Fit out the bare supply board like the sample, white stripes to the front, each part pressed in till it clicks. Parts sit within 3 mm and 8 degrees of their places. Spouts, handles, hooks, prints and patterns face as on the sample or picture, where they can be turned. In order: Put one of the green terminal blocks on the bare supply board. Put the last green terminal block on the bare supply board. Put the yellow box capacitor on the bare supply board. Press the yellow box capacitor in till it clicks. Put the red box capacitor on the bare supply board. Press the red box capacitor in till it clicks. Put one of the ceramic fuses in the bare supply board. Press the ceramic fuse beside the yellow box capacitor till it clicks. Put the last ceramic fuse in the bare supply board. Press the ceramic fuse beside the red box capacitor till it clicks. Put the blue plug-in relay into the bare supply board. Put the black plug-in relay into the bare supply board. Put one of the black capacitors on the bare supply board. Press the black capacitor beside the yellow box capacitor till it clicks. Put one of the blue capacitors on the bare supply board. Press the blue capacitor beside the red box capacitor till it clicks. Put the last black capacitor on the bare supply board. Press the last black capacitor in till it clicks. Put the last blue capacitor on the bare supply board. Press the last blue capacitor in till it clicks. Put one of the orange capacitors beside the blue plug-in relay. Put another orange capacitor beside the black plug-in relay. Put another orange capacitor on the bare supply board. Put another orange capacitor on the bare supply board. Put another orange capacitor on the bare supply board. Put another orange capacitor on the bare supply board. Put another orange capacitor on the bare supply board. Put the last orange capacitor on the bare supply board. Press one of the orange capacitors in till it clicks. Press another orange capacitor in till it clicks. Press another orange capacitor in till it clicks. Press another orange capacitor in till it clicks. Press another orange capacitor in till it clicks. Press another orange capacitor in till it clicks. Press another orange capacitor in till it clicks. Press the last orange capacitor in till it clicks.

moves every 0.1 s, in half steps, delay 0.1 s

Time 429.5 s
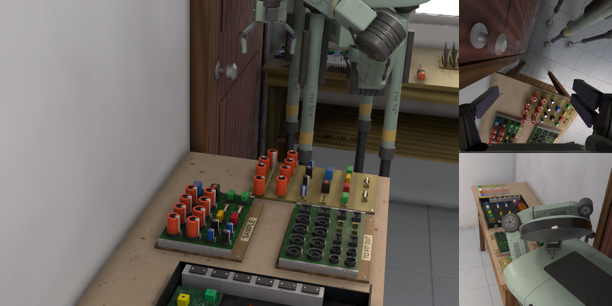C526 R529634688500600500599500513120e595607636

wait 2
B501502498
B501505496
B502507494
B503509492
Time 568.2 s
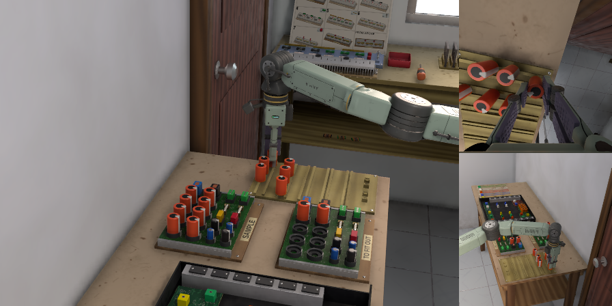C526 R533691645500600500503500600026e604641590

R502454492500498500500
R503428464500490500500
R507418433500480500500
R511438399500470500500
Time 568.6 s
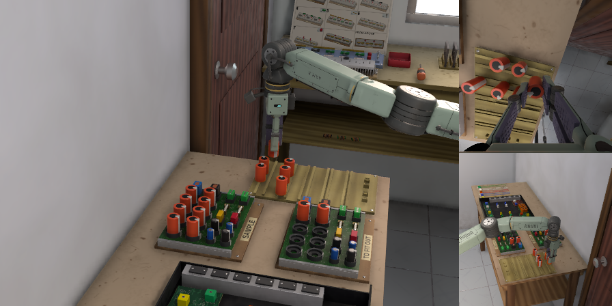C526 R534680640500600500498500600026e606637589

R515468377500464500500
R517490369501462498500
R516498371499460497500
R517500369499460497500
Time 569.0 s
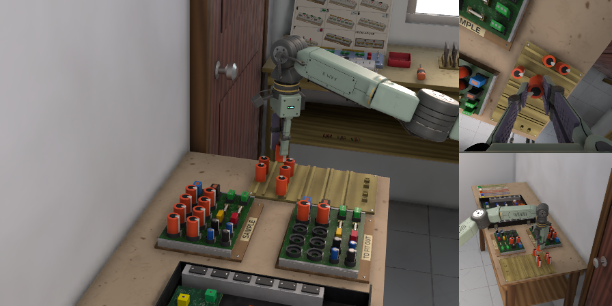C526 R537673614499600500472499596026e612631570

R516500366500460500500
R516500371500462500500
R516500371498462499500e540506437
R515500372498462499500
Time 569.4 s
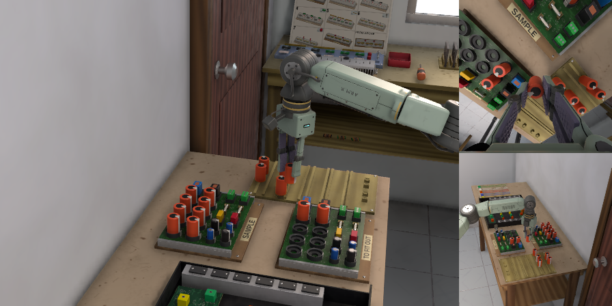C526 R540673585500600500445500583026e621630552

R515502372500462500500
R512510398500470500500
R509522423498478499500
R504538458498488499500
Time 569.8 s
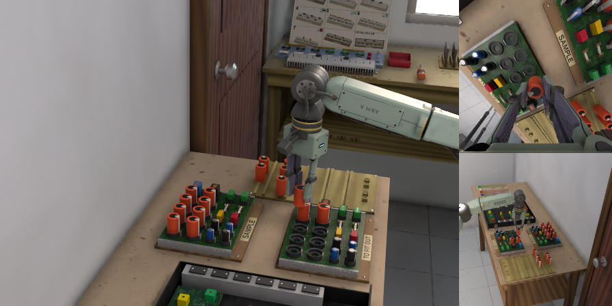C526 R543675560500600500426500567026e629632541

R502544486
R500528500500500500500
hold
hold
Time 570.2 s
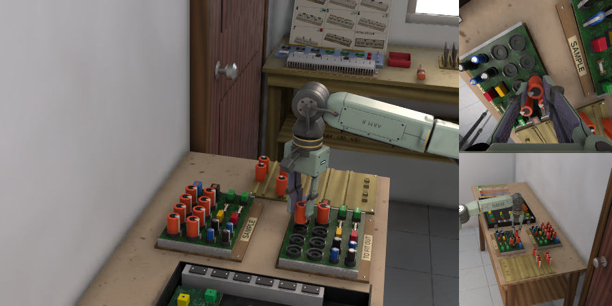C526 R544682557500600500423500564026e631635537

hold
R499512502
R501526503
R502530501
R500524500
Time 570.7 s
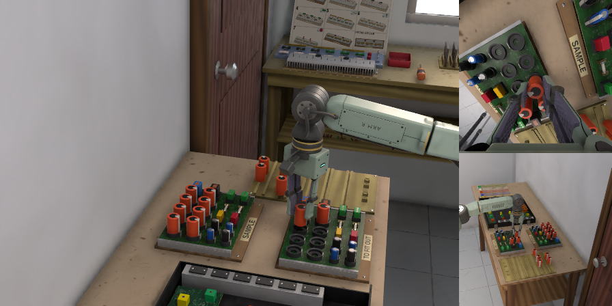C526 R544684557500600500423500564026e631636537

R500524500
R500524500
R500518500
R500510500
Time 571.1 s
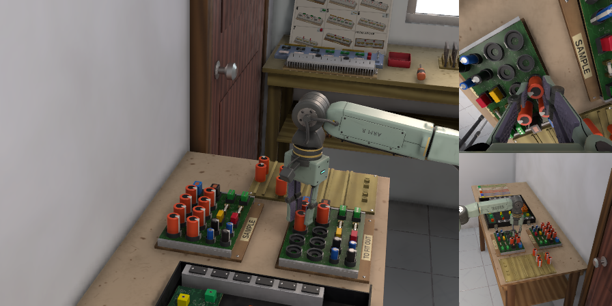C526 R544687557499600500423500564026e631638536

hold
hold
hold
R500510500501500498512
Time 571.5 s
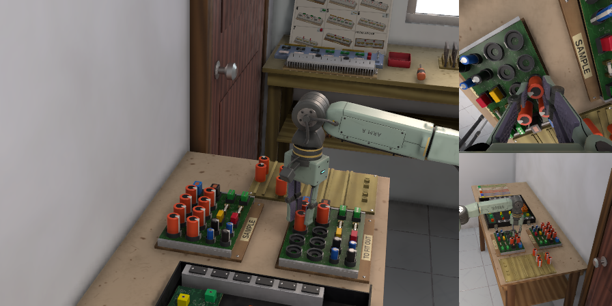C526 R544687557499600500423500564026e631638536

hold
hold
hold
hold
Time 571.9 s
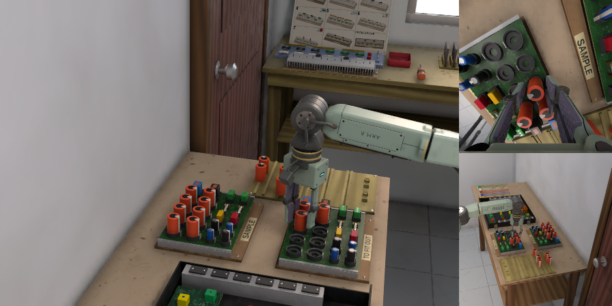C526 R544689557500600500423500564038e631638536

hold
R500488500
R500468500
R499458502
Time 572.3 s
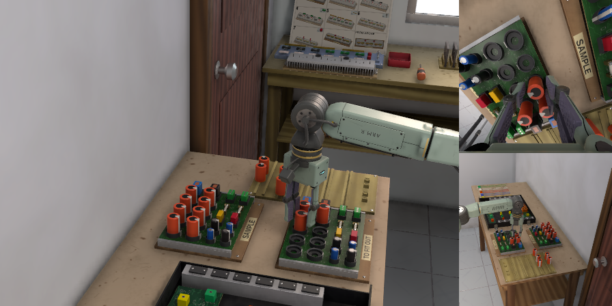C526 R544687557500600500423500564038e631638536

R497462505
R494476523500498500500
R485490552500496500500
R475498583498496499500
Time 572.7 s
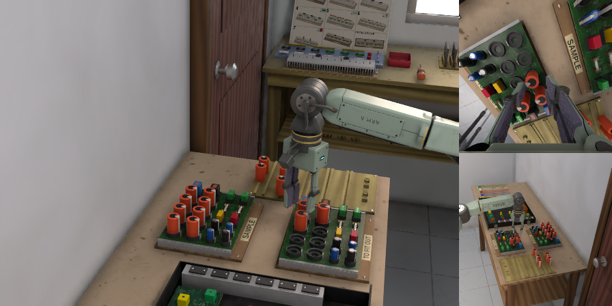C526 R543680561500600500423500563038e630634539

R467502604498494499500
R464502620500492500500
R464502620500492500500
R464506620499492502500
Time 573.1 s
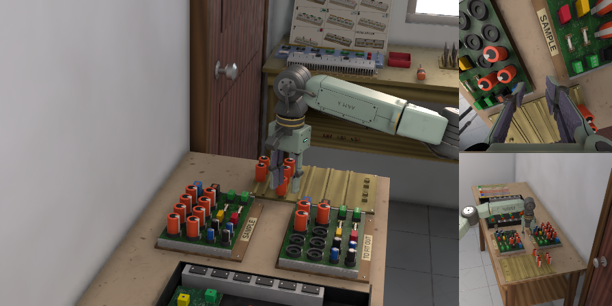C526 R536680584501600500420501560038e620634551

R463510622501492503500
R464512620502494501500
R465512614500494500500
R471510597499494502500
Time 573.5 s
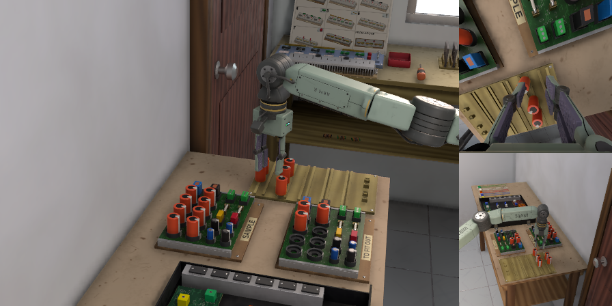C526 R528682610501600500417501555038e610635571

R479506570
R489504534499498502500
hold
hold
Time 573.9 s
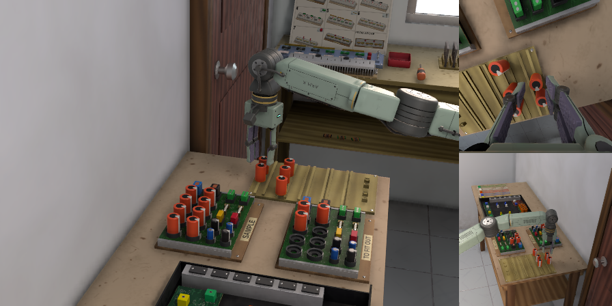C526 R524683623500600499415501553038e606637587

hold
hold
R499508502
R499516502
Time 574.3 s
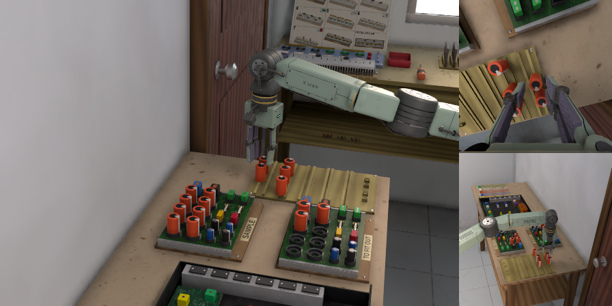C526 R524683622500600499415500553038e606637587

R500526500
R500530500
R500528500
R500520500
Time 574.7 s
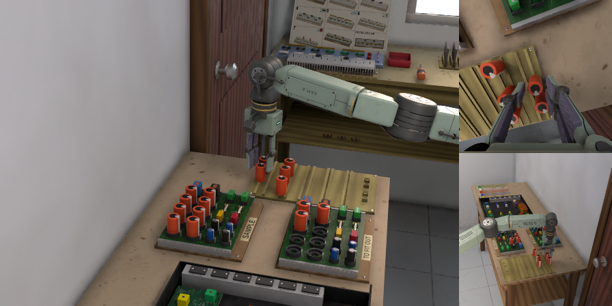C526 R524689623500600499415500553038e605639585

R500510500
hold
hold
R500500500500500500462
hold
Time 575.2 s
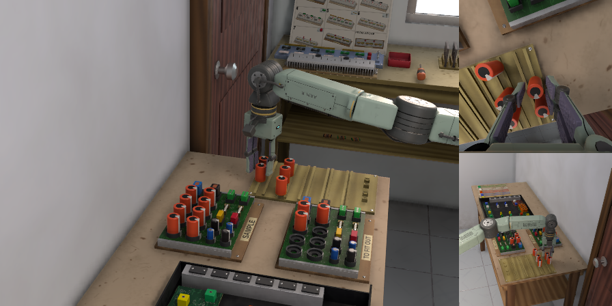C526 R524691623500600499415500553038e605640585

hold
hold
hold
hold
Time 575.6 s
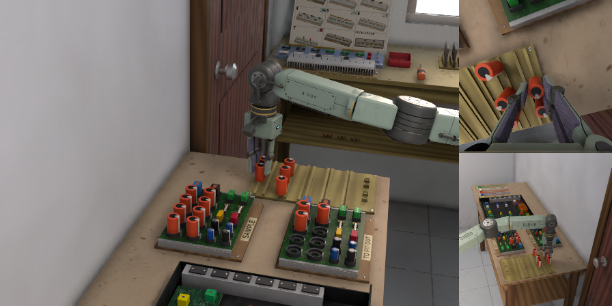C526 R524691623500600499415500553026e605640585

hold
hold
R500498500
R500482496
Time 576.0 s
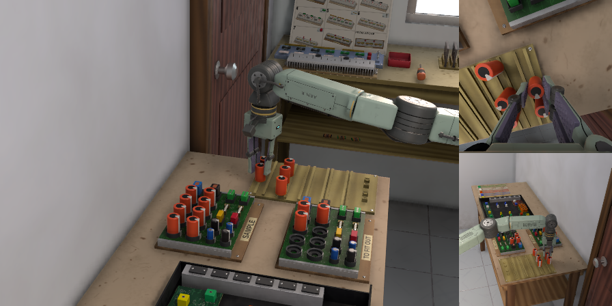C526 R524691623500600499415500553026e605640585

R501462489500504500500
R505436465500516500500
R512420437501530498500
R516432408503544499500
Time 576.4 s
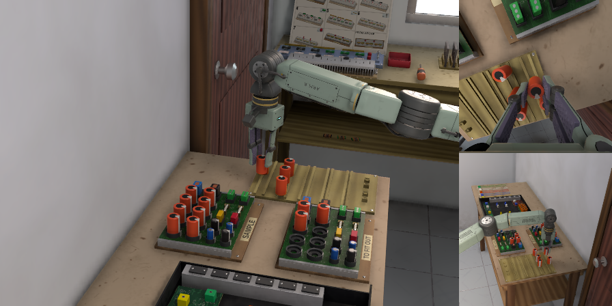C526 R525681617500600499420500560026e606637584

R516460393500552500500
R518482380500554500500
R520494386500554500500
R520500381500556500500
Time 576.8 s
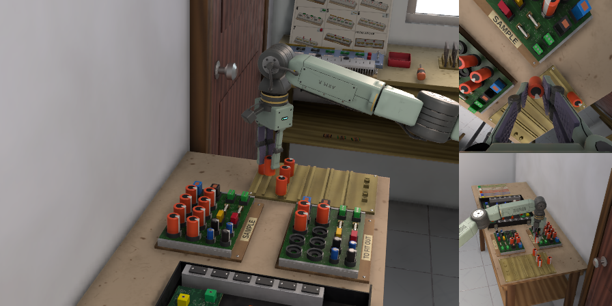C526 R529673594500600500448500585026e612632569

R519502383498556499500
R518502385498556499500
R519500383500558500500
R519498383500556500500
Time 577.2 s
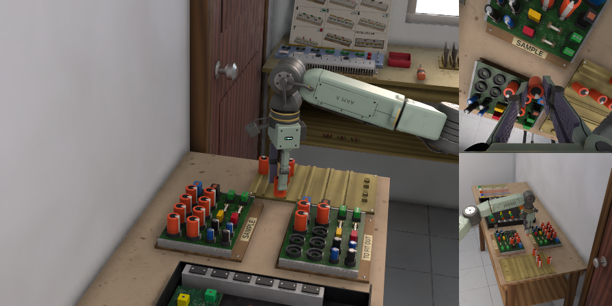C526 R533673569500600500488500599026e619632554

R519504383498554499500
R518522389498552499500
R517540396500550500500
R513546424500538500500
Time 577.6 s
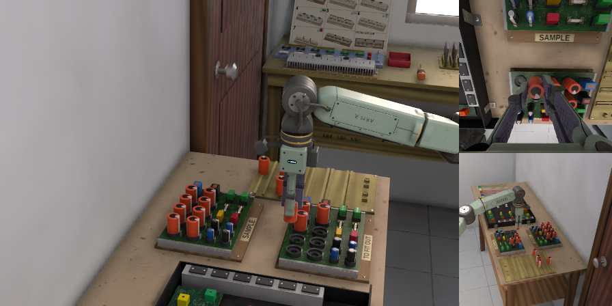C526 R537676544500600500527500596026e624634545

R508540453500524500500
R502522481497510501500
hold
R499500502500500500500
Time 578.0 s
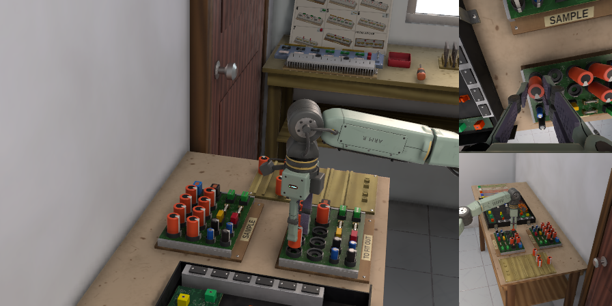C526 R538683535500600500542500591026e627638540

hold
hold
R499506502500502500500
R501514503500504500500
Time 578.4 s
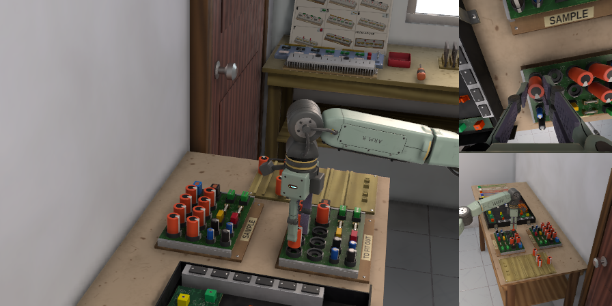C526 R538683535500600500542500591026e627638540

R502520501
R501522498
R500524500
R500524500
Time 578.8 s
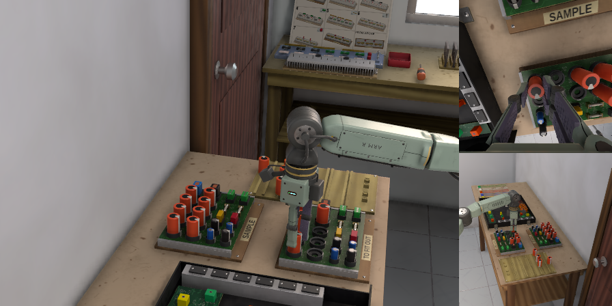C526 R538687535500600500543500590026e628640539

R500516500
R500510500
R500508500
hold
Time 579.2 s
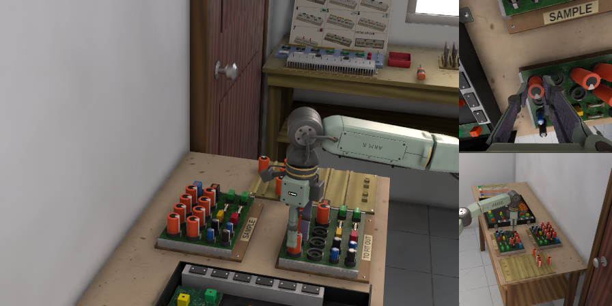C526 R538687535500600500543500590026e628641539

hold
R500508500500500500512
hold
hold
hold
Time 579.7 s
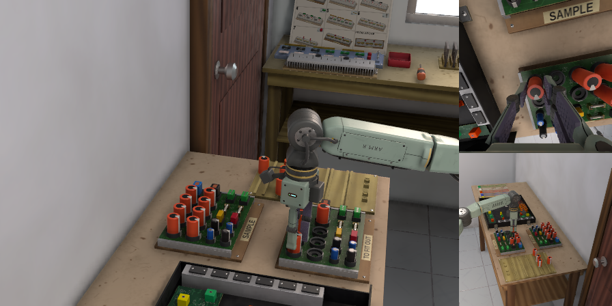C526 R538688535500600500543500590033e628641538

hold
hold
R498490499
R500470500
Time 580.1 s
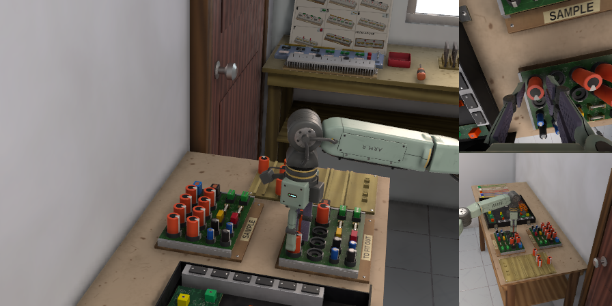C526 R538688535500600500543500590038e628641538

R501458503
R499462506500498500500
R499478526500486500500
R497490558500468500500
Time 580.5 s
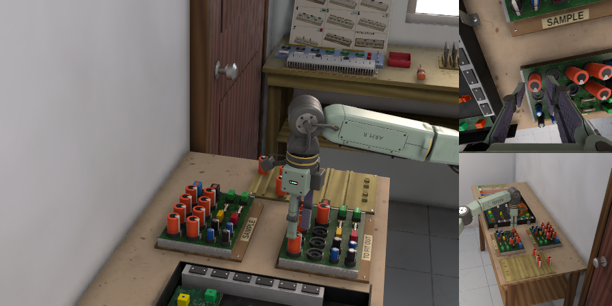C526 R538681536499600500541500591038e627638540

R496498589500450500500
R496500613501436498500
R498500624501430498500
R498500629500426500500
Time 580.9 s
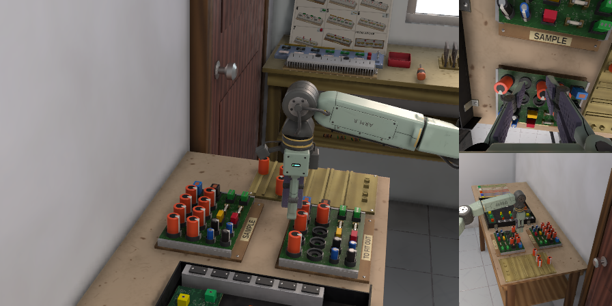C526 R538680557500600500503500600038e626636542

R497500626500426500500e472498536
R495502630501426498500
R496508628503428499500
R498514623502430501500
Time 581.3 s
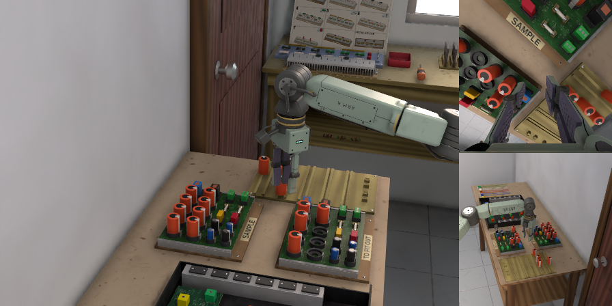C526 R537680585500600499451501587038e620635550

R499514601500440500500
R498512572500458500500
R498508539502476501500
R500502515502490501500
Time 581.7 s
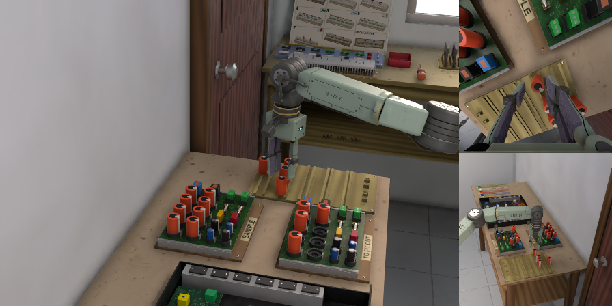C526 R537683604500600499422500562038e615634560

hold
R500500500
hold
R498504499
R500510500
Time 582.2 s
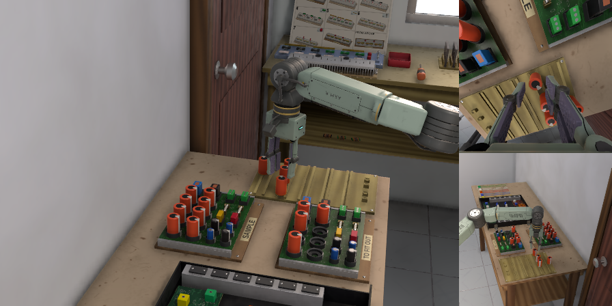C526 R537683605500600500420500560038e614634561

R500522500
R500530500
R500532500
R500526500
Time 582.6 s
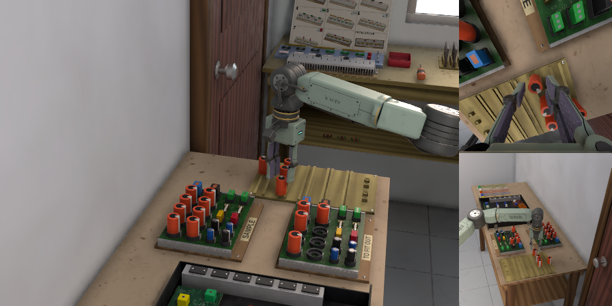C526 R536687605500600500420500560038e614636560

R500516500
hold
hold
hold
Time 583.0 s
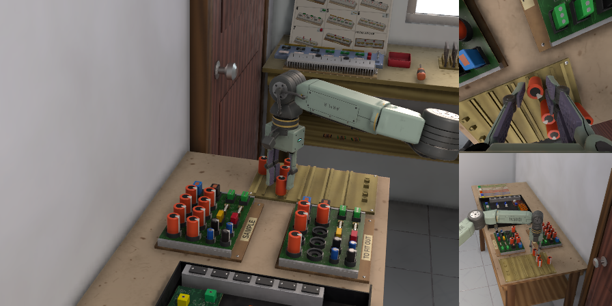C526 R536691605500600500420500560038e614638559

R500500500500500500462
hold
hold
hold
hold
